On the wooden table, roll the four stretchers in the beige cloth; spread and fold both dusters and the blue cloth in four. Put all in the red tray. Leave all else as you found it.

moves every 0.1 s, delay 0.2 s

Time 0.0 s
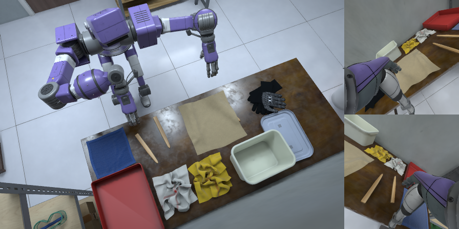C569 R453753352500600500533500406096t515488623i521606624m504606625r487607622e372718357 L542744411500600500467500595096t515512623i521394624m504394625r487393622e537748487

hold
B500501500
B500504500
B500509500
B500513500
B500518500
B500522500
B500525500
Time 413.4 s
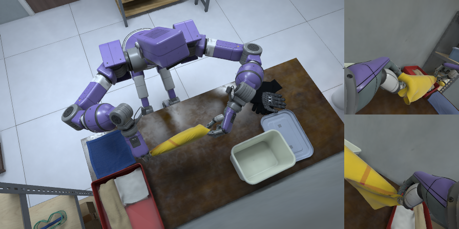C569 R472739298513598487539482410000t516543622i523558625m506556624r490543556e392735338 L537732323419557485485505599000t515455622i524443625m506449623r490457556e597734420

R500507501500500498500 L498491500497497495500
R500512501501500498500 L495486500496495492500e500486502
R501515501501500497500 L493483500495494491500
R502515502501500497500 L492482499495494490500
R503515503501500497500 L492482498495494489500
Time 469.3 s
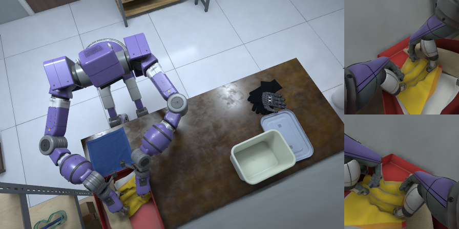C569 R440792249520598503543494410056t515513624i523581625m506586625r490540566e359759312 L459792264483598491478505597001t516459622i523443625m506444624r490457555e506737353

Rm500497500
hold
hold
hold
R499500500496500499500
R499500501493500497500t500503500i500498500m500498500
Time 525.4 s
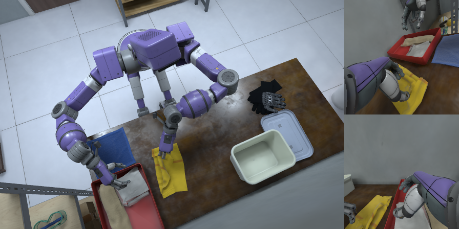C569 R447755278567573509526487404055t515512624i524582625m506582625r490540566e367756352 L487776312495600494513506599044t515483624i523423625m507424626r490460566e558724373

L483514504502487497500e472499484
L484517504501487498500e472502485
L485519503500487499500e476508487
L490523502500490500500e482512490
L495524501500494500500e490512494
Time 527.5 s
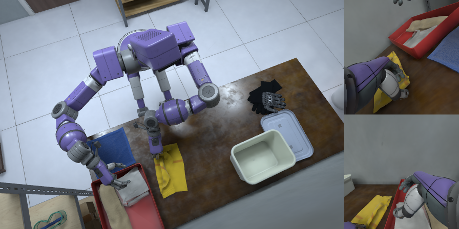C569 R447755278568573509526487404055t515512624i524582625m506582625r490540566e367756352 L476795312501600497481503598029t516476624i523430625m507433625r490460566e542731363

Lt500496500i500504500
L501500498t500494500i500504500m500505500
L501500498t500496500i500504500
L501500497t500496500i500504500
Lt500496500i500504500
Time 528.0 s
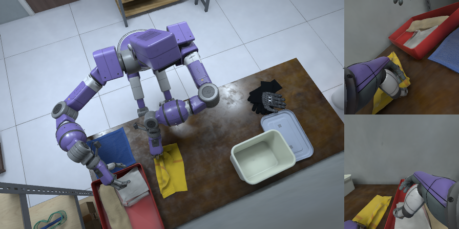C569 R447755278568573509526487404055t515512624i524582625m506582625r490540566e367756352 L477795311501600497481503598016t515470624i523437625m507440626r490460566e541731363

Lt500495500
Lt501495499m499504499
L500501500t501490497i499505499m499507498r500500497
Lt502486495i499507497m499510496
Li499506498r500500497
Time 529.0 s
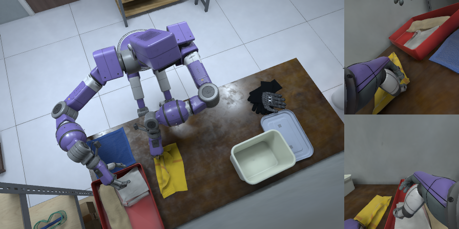C569 R447755278568573509526487404055t515512624i524582625m506582625r490540566e367756352 L477795310501600497481503598002t517461622i523444624m506445625r490460561e541731363

L501498500i500504499r500499497
L504492499r500499498
L507484498499499500500
L510476497t500491497i499505498m499506497r500499499e508485505
R500501500 L512472497498500500500r500499499e510480507
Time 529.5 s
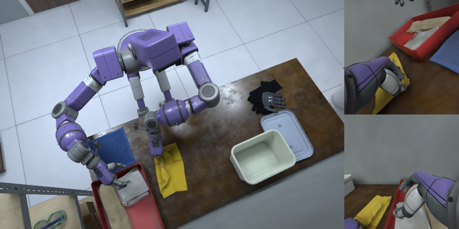C569 R447755278568573509526487404055t515512624i524582625m506582625r490540566e367756352 L478793310501600497481503598000t517461622i524444625m507446625r490458557e543729364

L512472496e510484507
L513471496498499500500e511485508
L513470496
R501499500i500501500 L513472496498498501500
R503499501501500499500 L514473495497497502500
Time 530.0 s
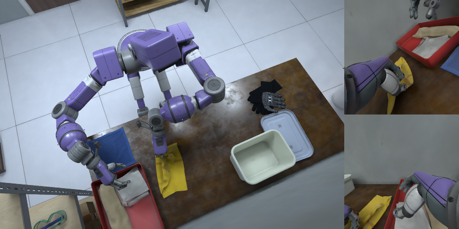C569 R447755278568573509526487404055t515512624i524582625m506582625r490540566e367756352 L484778308501600493480507598000t516460622i523444625m506446625r490457556e548721367

R504498502501499498500t500499500m500501500 L515473494497497502500
R505498503 L514473494497497502500
R505498503501499499500i500501500m500501500 L514473494497497502500e507486509
R507498503 L515472494497497502500
R508498504501500499500m500501500 L516471493497497502500
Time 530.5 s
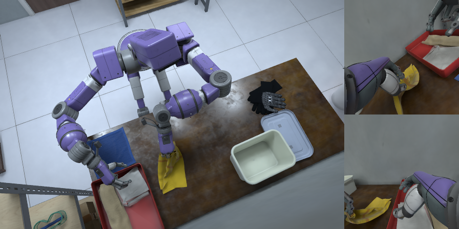C569 R449755279569572510527488404056t515511624i524582625m506583625r490540566e368757351 L491764305498599489475510596000t516460622i523444625m506446625r490457556e553715372

R508497504501500498500 L515472494497497503500
R508497504t500499500i500501500m500501500 L514473495497497503500
R509498504501499499500 L513473496497497502500
R510498504501499499500t500498500m500501500 L513472497497496502500
R509499504501499499500 L512471498497496502500e504487509
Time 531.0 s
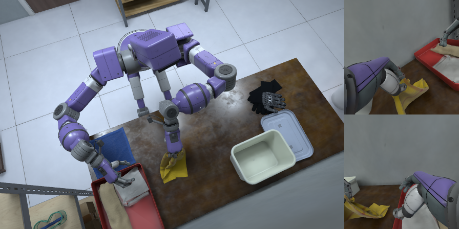C569 R453753281570570512527489404058t515511624i524583625m506584625r490540566e369757350 L499749302494598483469514594000t516460622i523444625m506446625r490457556e557711377

R509499504501500498500i500501500m500501500 L511472499497496502500
R509500503501500498500 L510472500497496502500
R510501503502499499500m500501500 L510471500497495502500
R511500503502499499500 L510471500497495501500
R511500504501499499500t500499500i500501500m500501500 L510470501497495501500
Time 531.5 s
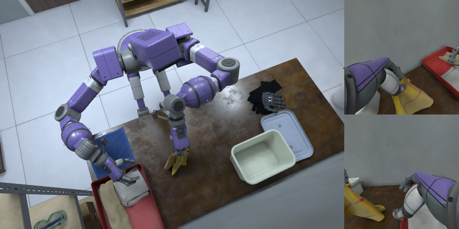C569 R458753283572568514528490404060t515509624i524584625m506585625r490540566e371758348 L505734301492597477462518591000t516460622i523444625m506446625r490457556e559705380

R511500504501499498500 L509471501497495501500e500497502
R512500504i500501500m500501500 L509470501496495502500
R513501504501500499500 L509471501496495502500
R513500505501500498500t501499500i500501500m500501500 L509469502496495502500
R514500505501499498500 L508469502497495501500e496497499
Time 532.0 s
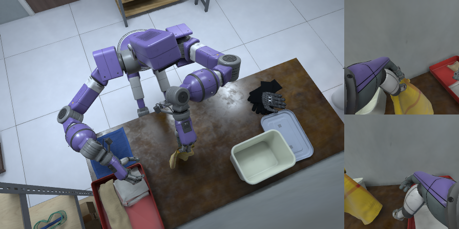C569 R464753285573566517529492405062t514508624i524585625m506586625r490540566e374760347 L509719301491595471454522586000t516460622i523444625m506446625r490457556e559702382

R512501504 L506472502497496501500
R509501502 L504481501498497501500
R506500502501500499500 L503487501
L501495501500499500500
hold
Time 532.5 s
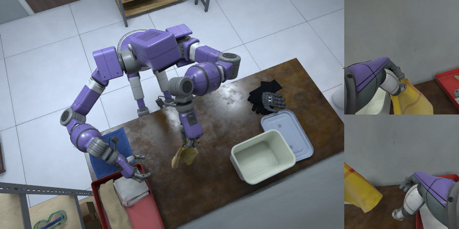C569 R470753287574565518530493405064t515508624i524586625m506586625r490540566e377761345 L513705302491593465447525581000t516460622i523444625m506446625r490457556e557699383

hold
hold
L500500500
hold
hold
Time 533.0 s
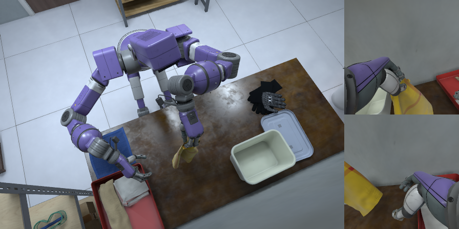C569 R470753287575564518529493405064t515508624i524586625m506586625r490540566e377761345 L513704302491593466447525581000t516460622i523444625m506446625r490457556e557699383

hold
hold
hold
hold
hold
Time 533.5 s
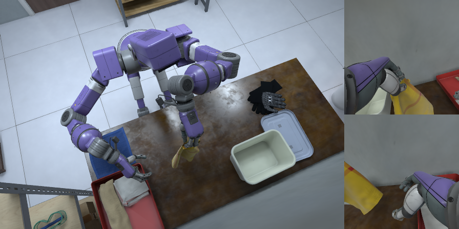C569 R470753287575564518529493405064t515508624i524586625m506586625r490540566e377761345 L513704302491593466447525581000t516460622i523444625m506446625r490457556e557699383

hold
hold
hold
hold
hold
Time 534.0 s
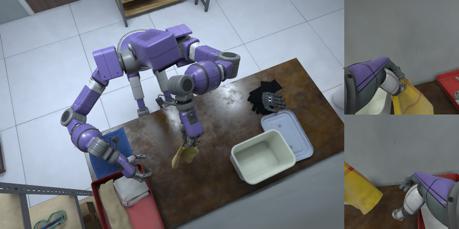C569 R470753287575564518529493405064t515508624i524586625m506586625r490540566e377761345 L513704302491593466447525581000t516460622i523444625m506446625r490457556e557699383

hold
hold
hold
hold
hold
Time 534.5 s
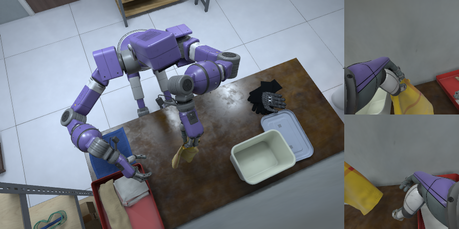C569 R470753287575564518529493405064t515508624i524586625m506586625r490540566e377761345 L513704302491593466447525581000t516460622i523444625m506446625r490457556e557699383

hold
hold
hold
hold
hold
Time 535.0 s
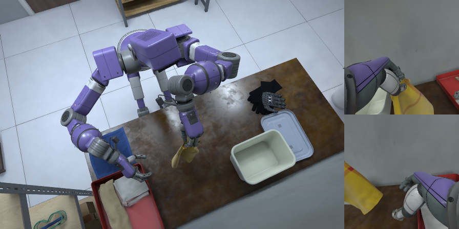C569 R470753287575564518529493405064t515508624i524586625m506586625r490540566e377761345 L513704302491593466447525581000t516460622i523444625m506446625r490457556e557699383

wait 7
R501500501t500499500 L500500500500502500500
R502500501 L501500500500505500500
R503500502501500499500 L501500500500508500500
R504500502501500498500i500501500m500501500 L501499500500510501500
R504501503501500498500 L501499500500511501500
R504500503501499498500 L501500500500510500500
R504500503e500499500 L500500500500510500500
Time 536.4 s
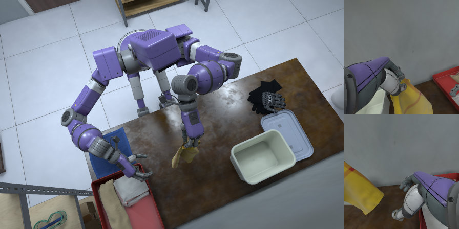C569 R471753288576562519529493405065t515507624i524587625m506587625r490540566e377762345 L513704302487593467457525587000t516460622i523444625m506447625r490457556e560702384

R504501502502500499500e499498500 L501499500500510500500
R504501502502500498500 L501499499499511500500
R504501503 L501500499500511500500
R504500503501500498500 L501500500500510500500
R504500503t500499500i499501500 L501500500500510500500
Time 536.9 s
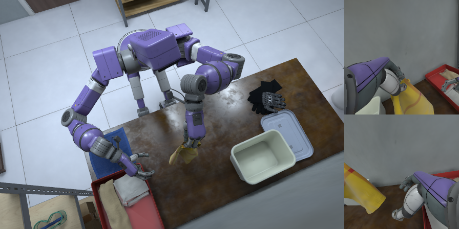C569 R474753289578560521530495405065t515507624i524587625m506587625r490540566e377762345 L513704302481593470476525594000t516460622i523444625m506447625r490457556e564705385

R504501502501500499500 L501500500500511500500
R504501502502500499500 L501500499500511501500
R504501502502500498500 L500500500500511501500e504504502
R504501503m500501500 L500500500500511500500
R504501503501500498500 L501499500500510500500
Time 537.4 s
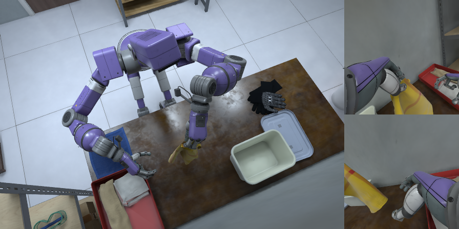C569 R476753291579557522530497405066t515506624i523588625m506587625r490540566e378763345 L513704302475593474492525597000t516460622i523444625m506447625r490457556e566708385

R504500503501500498500 L501500499500510500500
R504500503501499498500 L501500499500511500500
R504500502501499499500 L500500500500510500500
R503501502501500499500 L500500500500508500500
R502500501 L500499500500506500500
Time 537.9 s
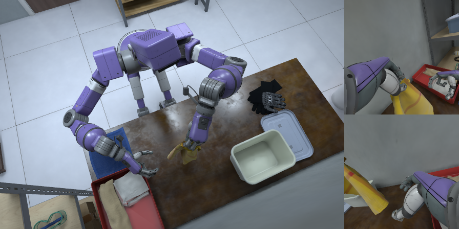C569 R478754292581554524530497405067t515506624i523588625m507588625r490540566e379764345 L514704302471593480512525596000t517460622i523444625m506447625r490457556e566711384

R501500501
hold
hold
hold
hold
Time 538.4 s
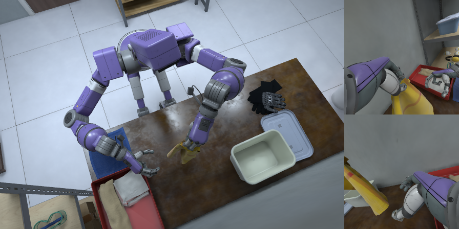C569 R479754293581554524530498405067t515506624i523588625m507588625r490540566e379765345 L514704302470593481517525595000t517460622i523444625m506447625r490457556e566711384

hold
hold
hold
hold
hold
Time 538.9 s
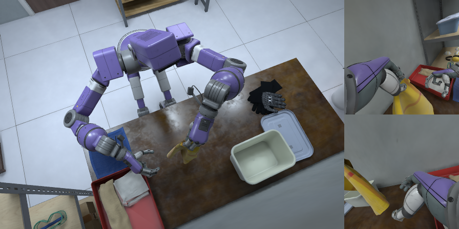C569 R479754293581554524530498405067t515506624i523588625m507588625r490540566e379765345 L514704302470593481517525595000t517460622i523444625m506447625r490457556e566711384

hold
hold
hold
hold
hold
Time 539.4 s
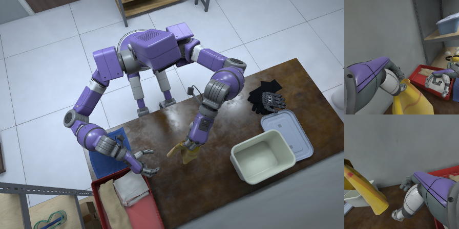C569 R479754293581554524530498405067t515506624i523588625m507588625r490540566e379765345 L514704302470593481517525595000t517460622i523444625m506447625r490457556e566711384

hold
hold
hold
hold
hold
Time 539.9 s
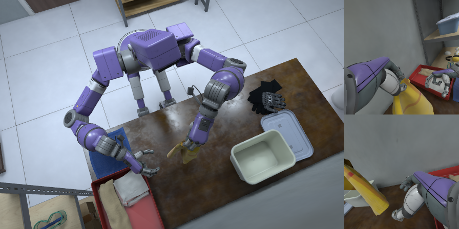C569 R479754293581554524530498405067t515506624i523588625m507588625r490540566e379765345 L514704302470593481517525595000t517460622i523444625m506447625r490457556e566711384

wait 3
R502500499501497500500
R505501497501494500500t500501500i500499500
R509502497500492500500m500498500
R511503498500490500500t500502500i500497500m500497500
R513502499500488500500t500505500m500498500
R513502500500488501500t500503500m500498500
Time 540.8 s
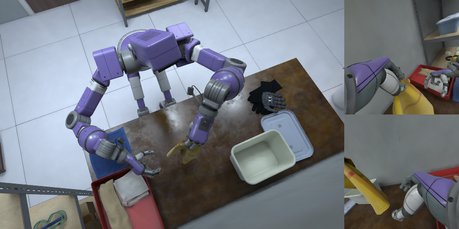C569 R481754292578553532538498408065t515507624i523587625m506587625r490540566e384766342 L514704302470593481517525595000t517460622i523444625m506447625r490457556e566711384

R513503501500489501500t500505500i500498500m500498500
R513503502500489500500t500501500i500497500m500497500
R514503503500491500500t500504500m500498500
R514502504500493501500t500508500i500496500m500496500r500501498
R514503506t500501500i501500500m500499500r500501500
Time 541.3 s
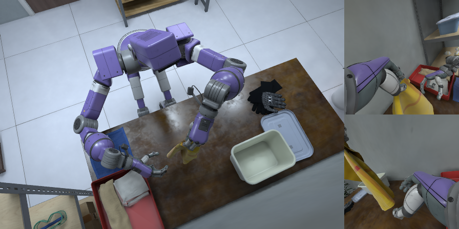C569 R488756293570554548557499418057t515512624i523583625m506583625r490540566e394766337 L514704302470593481517525595000t517460622i523444625m506447625r490457556e566711384

R514503508500499500500t500504500i500497500m500497500r500500499
R515504511t500499500i500498500r500500501
R514503512t500502500m500499500
R511502511t500507500i500496500m500496500r500500499
R508502507t500501500i500499500m500499500r500500501
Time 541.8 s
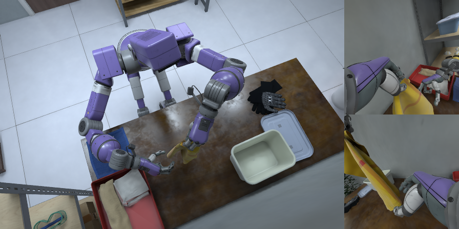C569 R496758298567554551561499420048t515516624i523579625m506580625r490540566e398767336 L514704302470593481517525595000t517460622i523444625m506447625r490457556e566711384

R505501504t500505500i500497500m500496500r500500499
Rt499496500i501500500m500499500r500500501
hold
Rt500496500i500501500m500501500
Rt500501500i500498500m500498500
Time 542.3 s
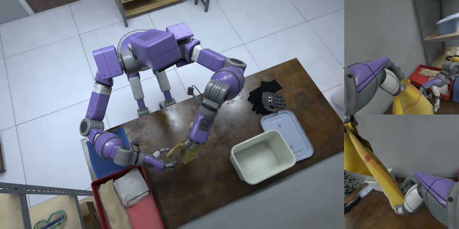C569 R498758300567554550560499420044t515518624i524577625m506577625r490540566e398768336 L514704302470593481517525595000t517460622i523444625m506447625r490457556e566711384

Rt500505500i499498500
Rt500502500i500498500
Rt500504500i500498500m500498500
Rt500502500i500498500m500498500
R500501501m500499500
Rt500507499i500496499m500497499r500500498
Rt500501500i500499500m500499500r500499500
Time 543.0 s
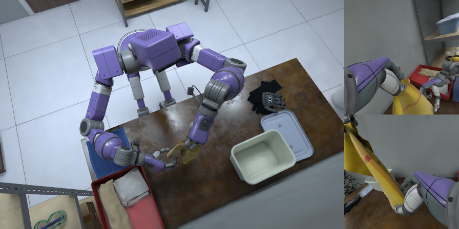C569 R498758300567554550560499420037t515522624i524574625m506573625r490540566e398768336 L514704302470593481517525595000t517460622i523444625m506447625r490457556e566711384

Rt500506499i500497500m500497500r500500499
Rt500500501i500497501m500497501r500500501
Rt500502500i500499500m500499500
Rt500498501i500499500m500499500
Rt500499500
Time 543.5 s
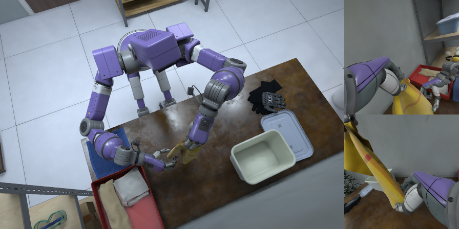C569 R498758300567554550560499420028t515526624i524570626m506570625r490540565e398768336 L514704302470593481517525595000t517460622i523444625m506447625r490457556e566711384

Rt500499500
Rt500505499i500498500m500498500r500500499
Rt500502500r500500501
Rt500502500r500500501
Rt501507499i500496499m500497499r500500498
Rt500501500i500499500m500499500r500500499
Rt500505499i500497500m500497500r500500499
Rt500509498i499495499m500495499r500500497
